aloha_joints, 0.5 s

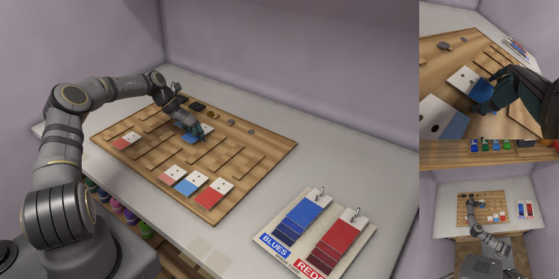R joints -59 70 -56 65 13 70 118, 559 155 23, 22 -2 -97, -3 -100 1, 44, tips 13 1 105, 13 78 106, 5 37 62. Torso joints 514. Base. Camera -24 -442 651, 58 53 -62, 65 -76 -4
[-1.030, 1.222, -0.971, 1.127, 0.231, 1.227, 2.053, 0.54, 0.013, 0.001, 0.105, 0.013, 0.078, 0.106, 0.005, 0.037, 0.062, 0.514, 0.000, 0.000, 0.000]

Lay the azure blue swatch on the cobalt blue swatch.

[-1.031, 1.222, -0.971, 1.128, 0.231, 1.227, 2.053, 0.44, 0.013, 0.009, 0.105, 0.013, 0.070, 0.106, 0.005, 0.037, 0.062, 0.514, 0.000, 0.000, 0.000]
